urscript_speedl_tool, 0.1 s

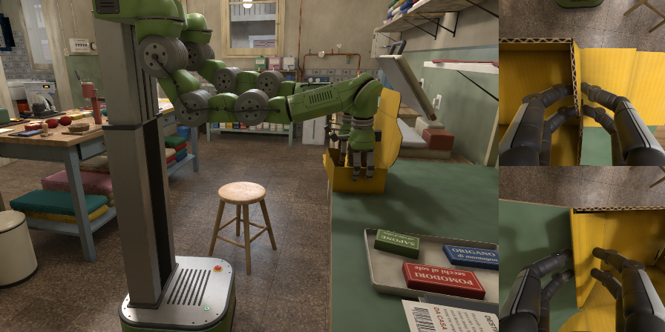R 335 335 898, 10 99 13, 11 -14 98, 28, tips 18 -20 147, 18 24 147, -18 21 146, -18 -21 146. L 357 372 1115, -3 100 -1, 14 2 99, 0, tips 19 3 145, 18 -10 139, -18 -7 139, -18 7 139. Base. Camera 1218, 0 33 94, 100 0 0

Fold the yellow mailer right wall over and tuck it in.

speedl(in_tool([0.004, -0.004, 0.055, 0.18, 0.05, -0.01]), a=5) # right
rq_move(206) # right
set_thumb([0.000, 0.000, 0.000]) # right
set_index([0.000, -0.014, 0.000]) # right
set_middle([0.000, 0.000, 0.000]) # right
set_ring([0.000, 0.000, 0.000]) # right
speedl(in_tool([0.000, 0.000, 0.000, 0.00, 0.00, 0.00]), a=5) # left
rq_move(255) # left
set_thumb([0.000, 0.000, 0.000]) # left
set_index([0.000, 0.000, 0.000]) # left
set_middle([0.000, 0.000, 0.000]) # left
set_ring([0.000, 0.000, 0.000]) # left
set_base([0.000, 0.000, 0.00])
